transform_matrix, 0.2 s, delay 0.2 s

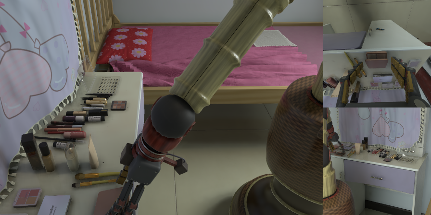R 277 740 45, 32 31 -89, -70 71 0, 92. Camera -75 952 607, 56 -57 -59, -72 -70 0
matrix: -0.636 -0.701 0.323 0.277 -0.628 0.713 0.311 0.740 -0.448 -0.005 -0.894 0.045; gripper: 0.092

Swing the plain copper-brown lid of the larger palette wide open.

matrix: -0.636 -0.702 0.321 0.277 -0.629 0.713 0.310 0.740 -0.447 -0.005 -0.895 0.042; gripper: 0.062
